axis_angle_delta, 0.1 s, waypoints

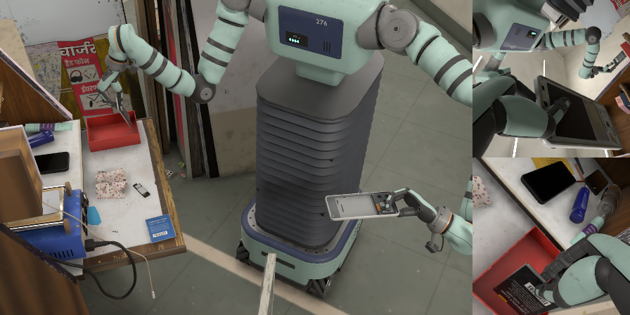R 426 -461 119, -16 20 -97, 71 -66 -25, 0, tips 12 32 104, 17 44 105, 3 44 105. L 446 350 130, 65 -76 8, 72 58 -37, 0, tips 37 -50 93, 17 -33 101, 4 -25 95. Camera 1336 476 1034, -64 -38 -67, -50 87 -1

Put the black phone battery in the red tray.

right position: -0.4 0.0 -3.2; rotation: 0.88 0.48 0.02 2.2; thumb: 0.1 2.0 -0.9; index: 0.0 -1.2 -0.5; middle: 0.1 -0.8 -0.4
left position: -0.1 -0.1 0.1; rotation: -0.35 -0.81 0.48 0.8; thumb: -1.4 -2.6 -2.3; index: -0.3 2.4 -2.1; middle: 0.0 0.0 0.0
